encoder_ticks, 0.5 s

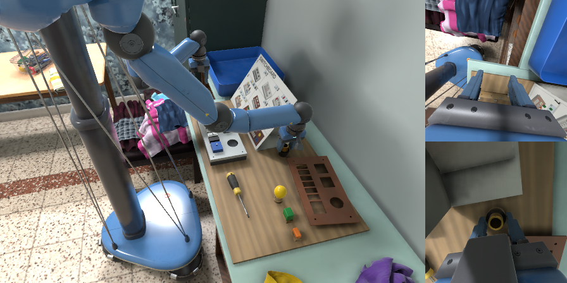R joints -2 30 58 12 -87 -88, 610 -147 853, 0 21 -98, 100 -1 0, 45. L joints 25 -8 121 0 -113 -115, 349 338 919, 0 0 -100, 100 -1 0, 55. Torso joints 753. Base. Camera 111 -872 1681, 18 70 -69, 97 -24 0
2022,2389,2704,2185,1059,1048,45,2327,1961,3419,2049,765,739,55,753,0,0,2048

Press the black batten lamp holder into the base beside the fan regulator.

2021,2389,2698,2185,1065,1047,5,2327,1961,3419,2049,765,739,55,753,0,0,2048
